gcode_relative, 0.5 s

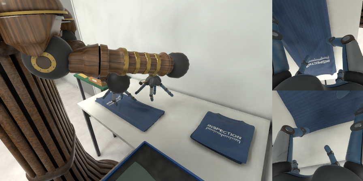R 609 162 134, 0 -1 -100, 60 80 -1, 84, tips 0 -52 179, 144 0 159, 0 52 179, -146 0 157. L 349 289 94, 0 0 -100, -59 -81 0, 85, tips 0 52 179, 146 0 158, 0 -52 179, -146 0 158. Base. Camera 188 -692 694, 28 84 -47, 93 -35 -8

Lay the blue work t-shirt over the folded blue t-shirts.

T1 G91 G1 X-39.8 Y95.8 Z-12.1 A-0.1 B-0.1 C8.2 S84.6
T2 G91 G1 X-24.0 Y-11.0 Z-13.7 A-0.3 B0.3 C9.1 S84.8
